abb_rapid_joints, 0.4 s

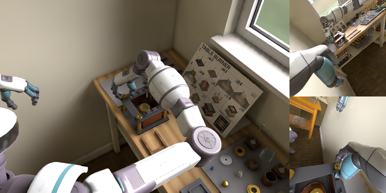R joints 96 52 -65 93 108 -77 -57, 718 -211 137, 2 0 -100, -6 100 0, 28, tips 21 34 153, 34 82 154, 9 82 154. L joints 121 75 -83 137 97 -60 4, 500 177 255, 1 0 -100, -50 86 -1, 58, tips 21 -19 153, 30 -97 154, 6 -97 155. Torso joints 453. Base. Camera -123 -447 1100, 66 10 -75, 15 -99 0
T_ROB_R: MoveAbsJ [95.5,51.7,-65.3,93.3,108.1,-76.9,-56.6], vmax, fine, tool0;
T_ROB_R: g_MoveTo 27.7;
T_ROB_R: Set_thumb [20.8,34.1,153.4];
T_ROB_R: Set_index [33.9,82.4,154.3];
T_ROB_R: Set_middle [8.7,81.9,154.3];
T_ROB_L: MoveAbsJ [121.2,74.5,-82.9,137.0,97.2,-59.9,3.8], vmax, fine, tool0;
T_ROB_L: g_MoveTo 57.9;
T_ROB_L: Set_thumb [21.5,-19.0,153.3];
T_ROB_L: Set_index [29.8,-97.4,154.4];
T_ROB_L: Set_middle [6.0,-97.2,154.6];
Set_torso [452.8];
Set_base [0.0,0.0,0.0];

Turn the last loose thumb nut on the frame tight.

T_ROB_R: MoveAbsJ [98.8,42.2,-66.8,81.3,113.3,-100.6,-90.0], vmax, fine, tool0;
T_ROB_R: g_MoveTo 21.7;
T_ROB_R: Set_thumb [21.4,37.7,153.4];
T_ROB_R: Set_index [33.9,82.3,154.3];
T_ROB_R: Set_middle [9.7,80.1,154.4];
T_ROB_L: MoveAbsJ [121.4,74.5,-82.8,137.1,97.2,-60.0,4.1], vmax, fine, tool0;
T_ROB_L: g_MoveTo 57.7;
T_ROB_L: Set_thumb [21.6,-19.0,153.3];
T_ROB_L: Set_index [30.3,-97.7,154.8];
T_ROB_L: Set_middle [6.0,-96.9,154.1];
Set_base [0.0,-0.1,0.0];
